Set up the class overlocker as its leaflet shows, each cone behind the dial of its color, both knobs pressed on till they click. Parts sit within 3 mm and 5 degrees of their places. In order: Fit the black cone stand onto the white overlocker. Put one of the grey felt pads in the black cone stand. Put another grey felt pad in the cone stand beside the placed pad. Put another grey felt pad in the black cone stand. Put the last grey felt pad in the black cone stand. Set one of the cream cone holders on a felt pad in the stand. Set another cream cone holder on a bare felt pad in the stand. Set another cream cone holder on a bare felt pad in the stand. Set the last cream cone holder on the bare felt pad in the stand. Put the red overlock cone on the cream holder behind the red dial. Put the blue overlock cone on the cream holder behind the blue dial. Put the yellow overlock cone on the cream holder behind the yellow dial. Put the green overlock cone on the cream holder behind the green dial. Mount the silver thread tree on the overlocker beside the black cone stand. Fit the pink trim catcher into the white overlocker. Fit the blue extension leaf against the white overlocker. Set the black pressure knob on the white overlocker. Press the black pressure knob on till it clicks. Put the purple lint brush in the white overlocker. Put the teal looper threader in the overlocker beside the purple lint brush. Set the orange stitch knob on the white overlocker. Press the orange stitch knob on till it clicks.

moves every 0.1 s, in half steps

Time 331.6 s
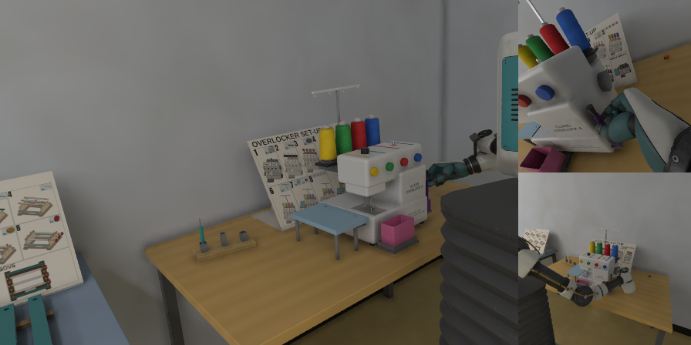C514 R636609573418546465460498592001t516535624i516557626m506544567r490542559l479541554e685574489

hold
R497496497
hold
hold
R498510496
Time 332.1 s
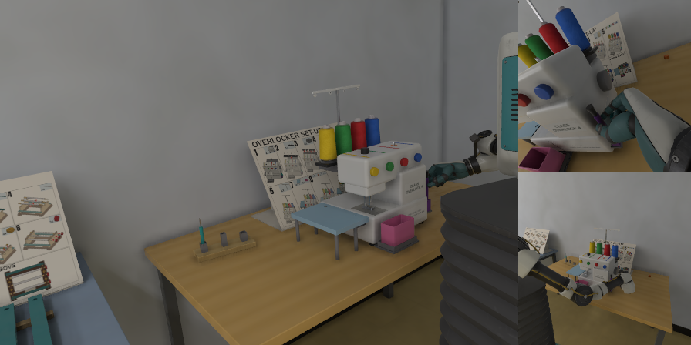C514 R635609573418546465460498592001t516535624i516557626m506544567r490542559l479541554e684574489

R498524496
R498534496500502500500
R499532499
R500524497t500506498i501493497
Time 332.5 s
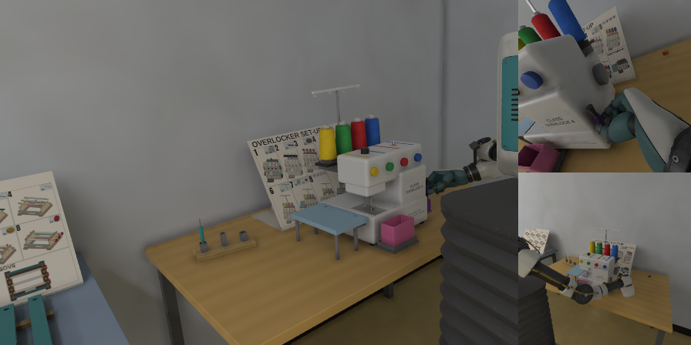C514 R635616573418546466461498592001t516534624i516557626m506544567r490542559l479541554e682574490

R499512499t500504499i501494498
Rt500502500i500498500
R498498496t500499500i500502501
Rt500497500i499504500
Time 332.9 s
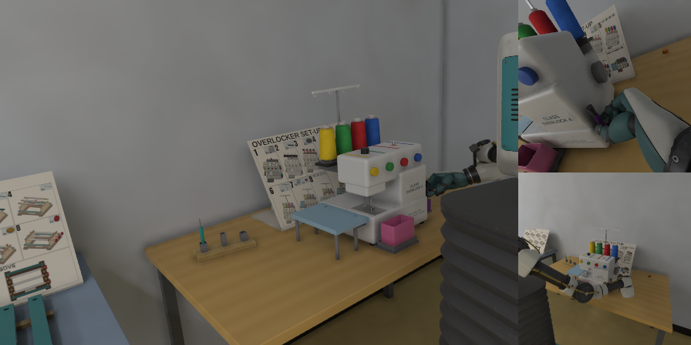C514 R635618573418546466461498592003t515533625i516558627m506544567r490542559l479541554e682573491

Rt500495500i499505500
Rt500492500i499510499m500500502r500499503l500499502
Rt500496500i499507499m500499504r500498503l500499504
Rm500498504r500498504l500499504
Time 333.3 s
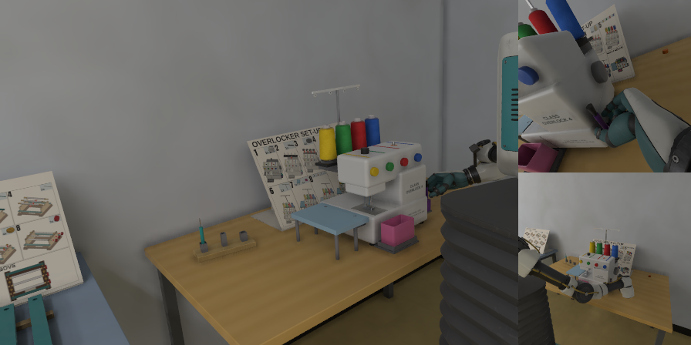C514 R635618573418546466461498592013t515527625i515566625m506543570r490541562l478540556e682573491

Rm500499504r500499503l500499504
hold
Rr500500502
Ri500499500m500501502r500500502
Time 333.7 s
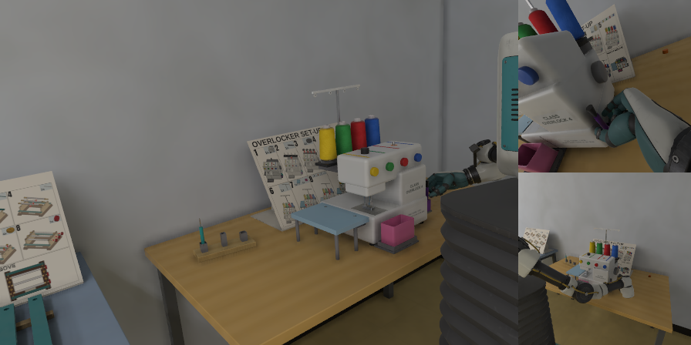C514 R635618573418546466461498592013t515527624i515567625m507542572r491540564l478539559e682573491

hold
hold
hold
R510482501
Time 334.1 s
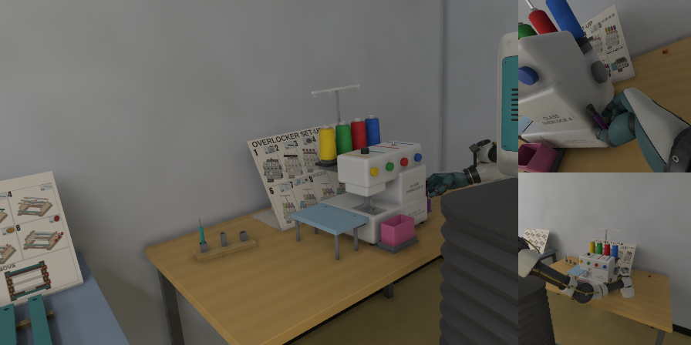C514 R635618573418546466461498592013t515527624i515566625m507543574r491540566l478539559e682573491

R521466507501500499500t500499500i500501500
R529446511508500491500
R526434508517498483500
R516422501523498475500
